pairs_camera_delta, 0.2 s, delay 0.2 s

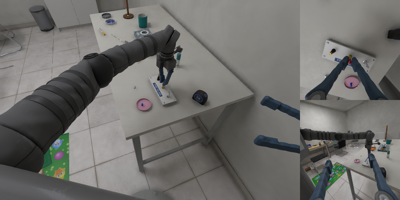R 304 51 396, -86 -34 38, 51 -68 52, 124. L 76 -100 808, 0 62 78, 54 66 -52, 9. Camera 640, 0 -62 -79

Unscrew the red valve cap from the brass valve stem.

R: position x=+0 y=+0 z=+0 | L: position x=-1 y=-2 z=-2 rotation rx=+0.0 ry=-18.6 rz=-23.6 grip=-9
